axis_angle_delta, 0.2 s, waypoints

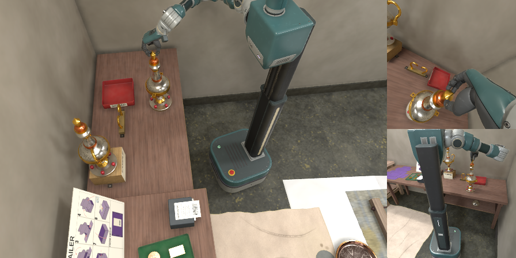R 473 -308 1131, 0 1 -100, 90 -43 0, 22, tips 15 26 124, 25 63 126, 6 63 125, -10 42 56, -22 42 51. Base. Camera 668 761 2165, -19 -48 -86, -93 36 0

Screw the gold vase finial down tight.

position: 0.0 0.0 -0.1; rotation: -0.04 0.03 -1.00 11.9; gripper: 0.7; thumb: 0.3 2.0 -0.6; index: -0.3 -1.3 -0.4; middle: -0.1 -0.9 -0.4; ring: 0.0 0.0 0.0; little: 0.0 0.0 0.0
base: 0.0 0.0 0.0
